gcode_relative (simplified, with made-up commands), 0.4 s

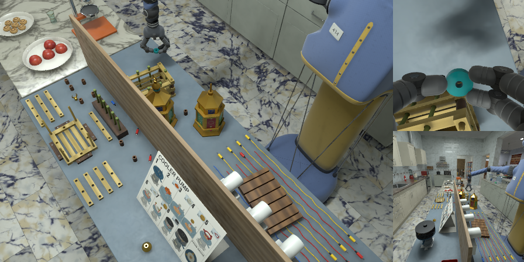R 634 -754 942, 1 -1 -100, -91 40 -1, 23, tips 0 -25 158, 15 21 160, -15 20 160. Base. Camera 1185 537 2202, -30 -47 -83, -85 53 0

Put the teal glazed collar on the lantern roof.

G91 G1 X-5.1 Y89.7 Z63.7 A0.1 B0.1 C0.0 S7.9
